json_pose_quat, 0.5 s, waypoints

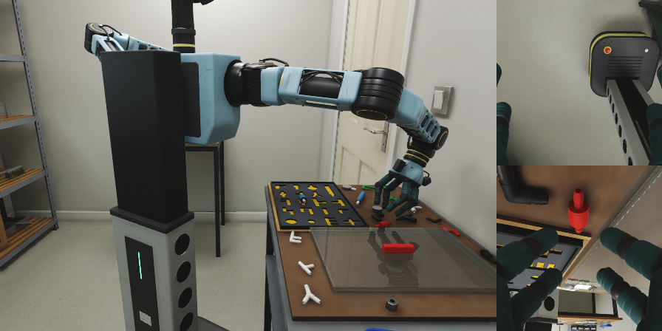R 239 -551 80, -39 31 -87, -63 -78 0, 30, tips 19 -23 131, 19 23 131, -19 22 131, -19 -22 131. L 368 299 254, 0 0 -100, 0 -100 0, 112, tips 19 66 131, 19 -66 131, -19 -66 131, -19 66 131. Base. Camera -645 -620 430, 83 49 -29, 51 -86 1
{"right": {"position": [0.239, -0.551, 0.080], "rotation": [0.086, -0.910, 0.323, 0.244], "gripper": 0.030, "thumb": [0.019, -0.023, 0.131], "index": [0.019, 0.023, 0.131], "middle": [-0.019, 0.022, 0.131], "ring": [-0.019, -0.022, 0.131]}, "left": {"position": [0.368, 0.299, 0.254], "rotation": [0.000, 1.000, 0.000, -0.001], "gripper": 0.112, "thumb": [0.019, 0.066, 0.131], "index": [0.019, -0.066, 0.131], "middle": [-0.019, -0.066, 0.131], "ring": [-0.019, 0.066, 0.131]}, "base": [0.000, 0.000, 0.000]}

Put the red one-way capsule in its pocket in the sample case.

{"right": {"position": [0.224, -0.537, 0.046], "rotation": [0.087, -0.909, 0.327, 0.244], "thumb": [0.019, -0.024, 0.131], "middle": [-0.019, 0.023, 0.131], "ring": [-0.019, -0.023, 0.131]}, "left": {"rotation": [0.001, 1.000, 0.000, 0.000]}}
